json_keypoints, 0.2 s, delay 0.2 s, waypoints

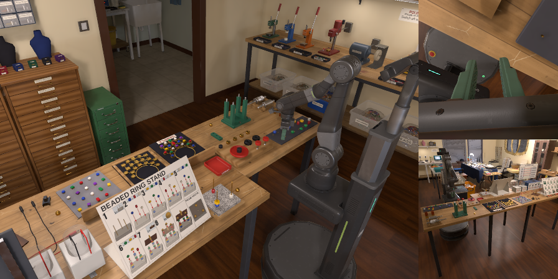R 343 -30 98, -1 1 -100, 54 -84 -1, 28. Base. Camera -469 1263 1065, 61 -55 -56, -66 -75 1
{"arm": {"points": [343.6, -31.1, 218.1, 330.0, -9.5, 98.4, 355.7, -50.0, 97.8]}, "base": [0.0, 0.0, 0.000]}

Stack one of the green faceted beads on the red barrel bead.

{"arm": {"points": [374.8, -205.1, 188.1, 360.8, -185.3, 68.2, 388.2, -224.6, 68.0]}, "base": [0.2, 0.3, 0.000]}
